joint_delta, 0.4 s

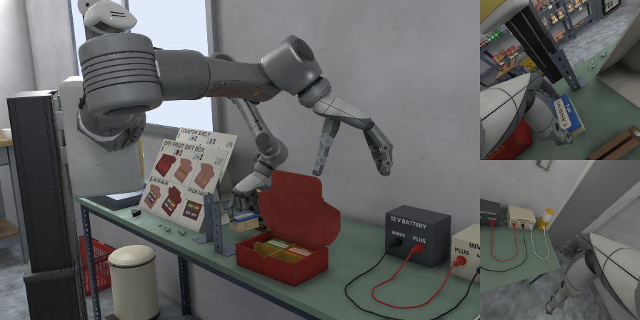R joints -42 105 46 133 70 -67 71, 495 -472 381, 0 0 -100, 94 -34 0, 104, tips 9 -10 133, 25 112 135, 7 113 135, -11 113 131. L joints 92 47 -117 107 133 -59 -110, 454 201 80, -4 10 -99, 94 34 0, 53, tips 11 -3 134, 16 -96 136, 7 -48 68, -11 -47 60. Torso joints 785. Base. Camera 61 -1326 613, 24 95 -22, 96 -26 -5

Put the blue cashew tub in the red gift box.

R501500501500501499499500t500500500i500500500m500500500r500500500 L591560523555557438518485t500485501i500513500m500500500r500500500 T499 B500500500
